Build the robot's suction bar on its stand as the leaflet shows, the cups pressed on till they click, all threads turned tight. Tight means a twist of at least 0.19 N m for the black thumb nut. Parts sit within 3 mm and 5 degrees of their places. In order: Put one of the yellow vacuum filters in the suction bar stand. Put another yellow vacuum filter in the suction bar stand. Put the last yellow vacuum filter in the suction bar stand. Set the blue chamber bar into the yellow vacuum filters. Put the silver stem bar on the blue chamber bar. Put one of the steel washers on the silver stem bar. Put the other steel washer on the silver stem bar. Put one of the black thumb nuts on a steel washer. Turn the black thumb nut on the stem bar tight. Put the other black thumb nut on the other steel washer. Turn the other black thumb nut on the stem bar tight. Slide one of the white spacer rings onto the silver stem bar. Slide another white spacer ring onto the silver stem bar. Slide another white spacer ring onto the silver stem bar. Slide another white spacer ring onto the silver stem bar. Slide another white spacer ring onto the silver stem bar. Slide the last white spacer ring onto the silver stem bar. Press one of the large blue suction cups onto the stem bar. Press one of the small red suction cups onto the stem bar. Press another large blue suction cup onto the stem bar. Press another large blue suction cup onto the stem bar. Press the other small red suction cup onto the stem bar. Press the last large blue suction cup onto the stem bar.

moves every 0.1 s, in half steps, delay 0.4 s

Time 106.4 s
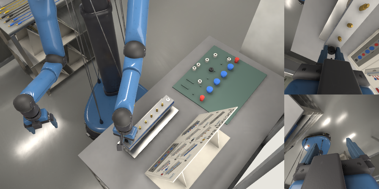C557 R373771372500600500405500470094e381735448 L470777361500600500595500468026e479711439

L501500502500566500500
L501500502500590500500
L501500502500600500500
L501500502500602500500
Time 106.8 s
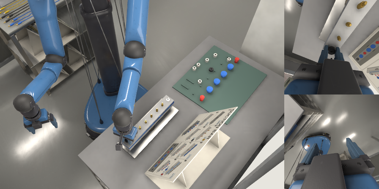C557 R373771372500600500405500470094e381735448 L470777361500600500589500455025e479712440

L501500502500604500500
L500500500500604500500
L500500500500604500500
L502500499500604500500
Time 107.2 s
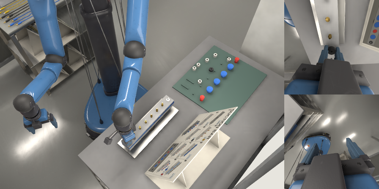C557 R373771372500600500405500470094e381735448 L470777361500600500546500411025e479712440

L502500499500604500500
L502500499500604500500
L502500499500604500500
L502500499500602500500
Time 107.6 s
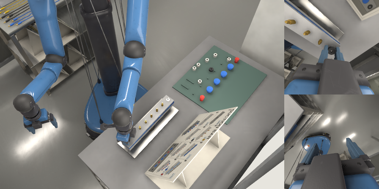C557 R373771373500600500405500470094e381735448 L470778361500600500470500405025e479712440

L502500499500602500500
L501500497500604500500
L501500497500604500500
L499500498500604500500
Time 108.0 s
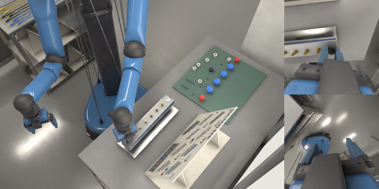C557 R373771373500600500405500470094e381735448 L470778361500600500411500454025e479712440

L499500498500604500500
L499500498500604500500
L499500498500604500500
L499500498500604500500
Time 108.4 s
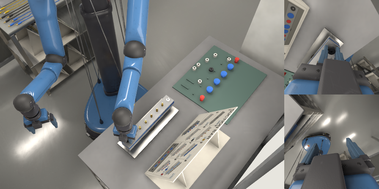C557 R373771373500600500405500470094e381735448 L470778361500600500405500530025e479712440

L499500498500602500500
L497500499500602500500
L497500499500604500500
L497500499500604500500
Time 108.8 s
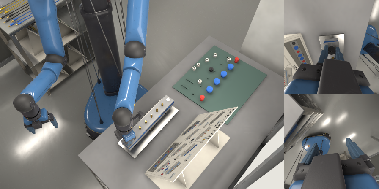C557 R373771373500600500405500470094e382735448 L470778361500600500454500589025e480712440

L498500501500604500500
L498500501500604500500
L498500501500604500500
L498500501500602500500
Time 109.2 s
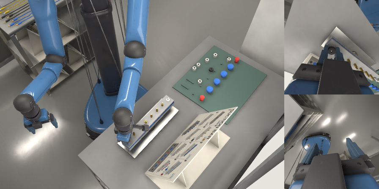C557 R373771372500600500405500470094e382735448 L470778361500600500530500595025e480712440

L498500501500586500500
L498500501500564500500
L498500501500536500500
hold
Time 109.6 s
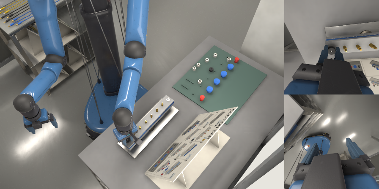C557 R373771372500600500405500470094e381735448 L470778361500600500589500546025e480712440

L499500503500502500500
hold
L499500503500500500510
L499500503500500500508
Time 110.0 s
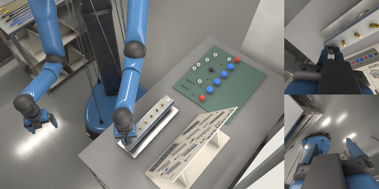C557 R373771372500600500405500470094e381735448 L470778361500600500600500507025e480712440

hold
hold
L500498500500498500500
L502498499500482500500
L502498499500460500500
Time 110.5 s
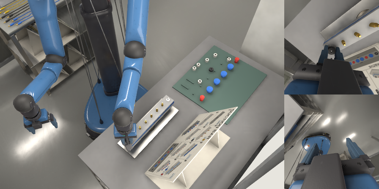C557 R373771372500600500405500470094e381735448 L470778361500600500600500507032e480712440

L500500500500434500500
L500500500500410500500
L500500500500398500500
L500498500500396500500
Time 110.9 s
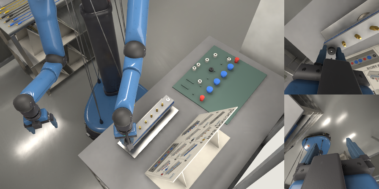C557 R373771372500600500405500470094e381735448 L470778361500600500598500521033e480712440

L500498500500398500500
L500500500500398500500
L500500500500396500500
L500500500502396499500
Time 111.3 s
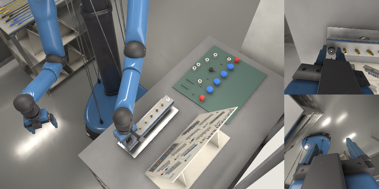C557 R373771372500600500405500470094e381735448 L470778361500600500559501581033e480712440

L500498500502396499500
L500498500500398500500
L499500503500398500500
L501500502500396500500
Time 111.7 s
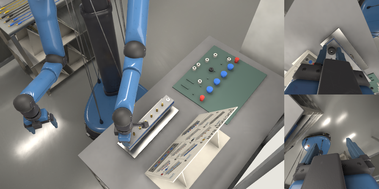C557 R373771372500600500405500470094e381735448 L470778361500600500484500599033e479712440

L500500500500396500500
L500500500500396500500
L500498500500396500500
L500498500500398500500
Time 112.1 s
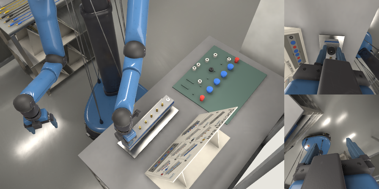C557 R373771372500600500405500470094e381735448 L470778361500600500425500567033e479712440

L501500502500398500500
L501500502500396500500
L500500500500396500500
L500498500500396500500
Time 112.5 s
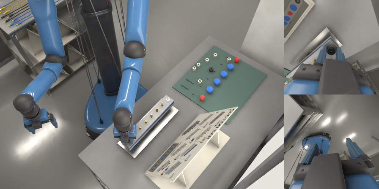C557 R373771372500600500405500470094e381735448 L470778361500600500400500494033e479712440

L498500501500396500500
L498500501500398500500
L500500500500398500500
L500498500500396500500
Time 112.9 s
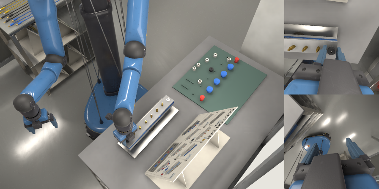C557 R373771372500600500405500470094e381735448 L470778361500600500441500419033e479712440

L500498500500396500500
L500500500500396500500
L501500502499396498500
L501500502499398498500
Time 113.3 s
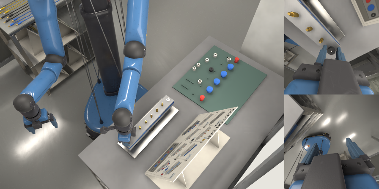C557 R373771372500600500405500470094e381735448 L470778361500600500516501401033e479712440

L500500500500416500500
L500498500500436500500
L500498500500462500500
hold
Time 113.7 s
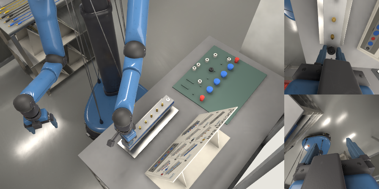C557 R373771372500600500405500470094e381735448 L470778361500600500575500433033e479712440

hold
L500500500500500500487
hold
hold
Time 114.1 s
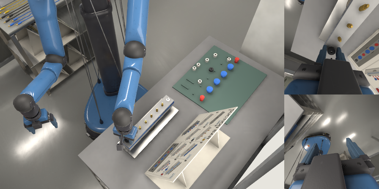C557 R373771372500600500405500470094e381735448 L470778361500600500595500469033e479712440

hold
L500498500500502500500
L500498500500518500500
L500498500500540500500
L500498500500568500500
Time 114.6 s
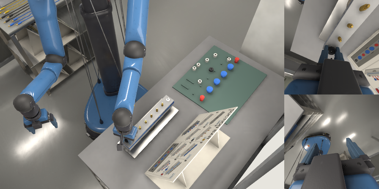C557 R373771372500600500405500470094e381735448 L470778361500600500595500469024e479712440

L500498500500590500500
L500498500500600500500
L500498500498604501500
L500498500498604501500
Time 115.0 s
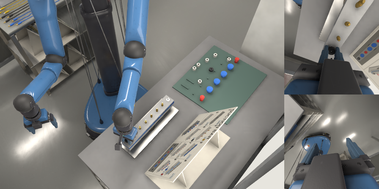C557 R373771372500600500405500470094e381735448 L470778361500600500589500455024e479712440

L500498500500604500500
L500498500500602500500
L500498500500602500500
L500498500500604500500
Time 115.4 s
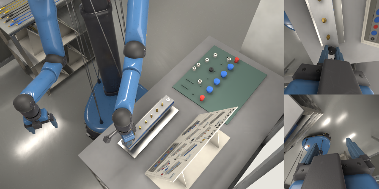C557 R373771372500600500405500470094e381735448 L470778361500600500527500404024e479712440

L500498500500604500500
L500498500500604500500
L500498500500604500500
L500498500500602500500
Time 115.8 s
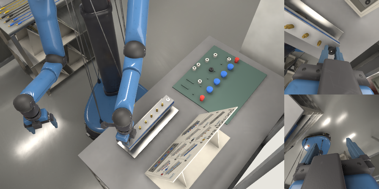C557 R373771372500600500405500470094e381735448 L470778361500600500461500408024e479712440

L500498500500602500500
L500498500500604500500
L500498500500604500500
L499498498500604500500
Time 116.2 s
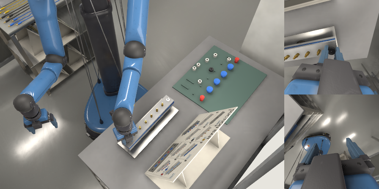C557 R373771372500600500405500470094e381735448 L470778361500600500404500472024e479712440

L499498498500604500500
L499498498500604500500
L499498498500602500500
L500498500500602500500
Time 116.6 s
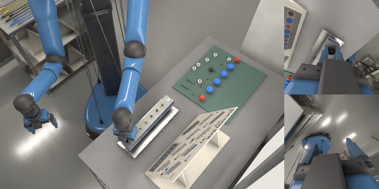C557 R373771372500600500405500470094e381735448 L470778361500600500408500540024e479712440

L500498500500604500500
L500498500500604500500
L498498501500604500500
L498498501500604500500
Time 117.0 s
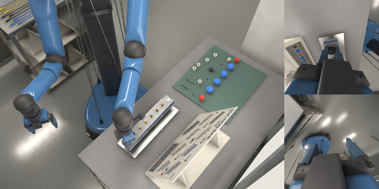C557 R373771372500600500405500470094e381735448 L470778361500600500472500596024e479712440

L498498501500604500500
L498498501500602500500
L498498501500600500500
L500498500500586500500
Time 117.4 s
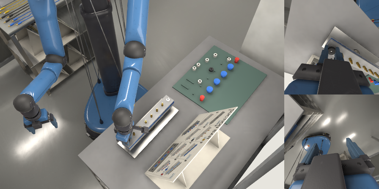C557 R373771372500600500405500470094e381735448 L470778361500600500540500592024e479712440

L500498500501564502500
L500498500500536500500
L500498500500514500500
hold
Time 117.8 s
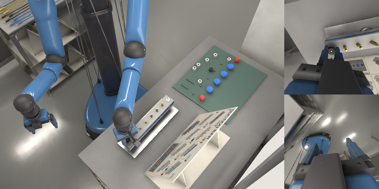C557 R373771372500600500405500470094e381735448 L470778361500600500593500538024e479712440

hold
L500498500500500500510
L500498500500500500509
hold
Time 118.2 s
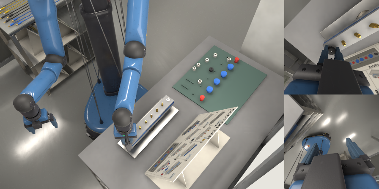C557 R373771372500600500405500470094e381735448 L470778361500600500600500507024e479712440

hold
L499500503500490500500
L499500503500470500500
L500500500500448500500
L500500500500422500500
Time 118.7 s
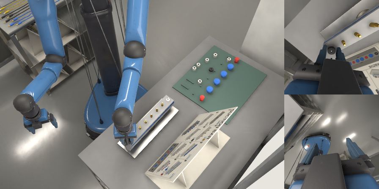C557 R373771372500600500405500470094e381735448 L470778361500600500600500507033e479712440

L500500500500404500500
L500500500500398500500
L500498500500396500500
L501498502500396500500
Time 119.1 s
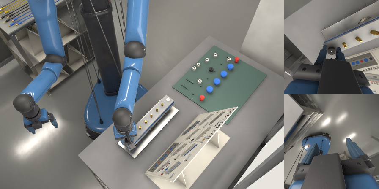C557 R373771372500600500405500470094e381735448 L470778361500600500593500536033e479712440

L501500502500398500500
L500500500500398500500
L500500500500396500500
L500500500500396500500
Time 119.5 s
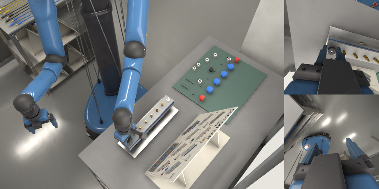C557 R373771372500600500405500470094e381735448 L470778361500600500550500586033e479712440

L500500500500396500500
L500498500500396500500
L499498503500398500500
L499498503500398500500
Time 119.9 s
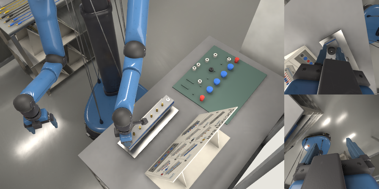C557 R373771372500600500405500470094e381735448 L470778361500600500475500597033e479712440

L500500500500396500500
L500500500500396500500
L500500500500398500500
L500500500500398500500
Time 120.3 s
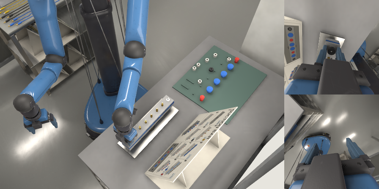C557 R373771372500600500405500470094e381735448 L470778361500600500414500550033e479712440

L500498500500396500500
L500498500500396500500
L500500500500396500500
L501500502500398500500
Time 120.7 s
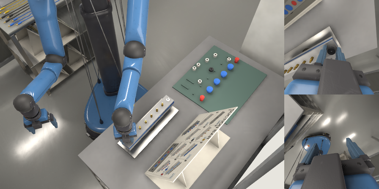C557 R373771372500600500405500470094e381735448 L470778361500600500403500475033e479712440

L501500502498398501500
L500500500498396501500
L500500500500396500500
L500498500500396500500
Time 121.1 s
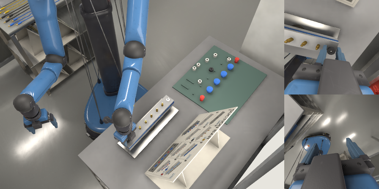C557 R373771372500600500405500470094e381735448 L470778361500600501450501413033e479711439

L500498500500396500500
L500500500500398500500
L500500500500406500500
L500498500500424500500
